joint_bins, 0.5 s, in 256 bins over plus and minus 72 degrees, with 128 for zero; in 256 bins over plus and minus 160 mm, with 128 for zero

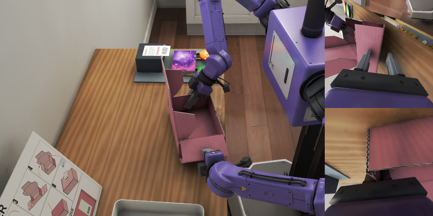R joints 132 20 43 134 -101 -62 134, 427 -84 32, 54 1 -84, -5 100 -2, 13. L joints 135 86 28 120 -25 -58 21, 409 214 57, 7 -80 -59, 2 59 -80, 46. Torso joints 656. Base. Camera 554 938 980, -2 -73 -68, -99 9 -7

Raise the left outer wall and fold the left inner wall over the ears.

128 128 128 128 128 128 128 19 131 133 129 133 118 130 132 124 128 128 128 128
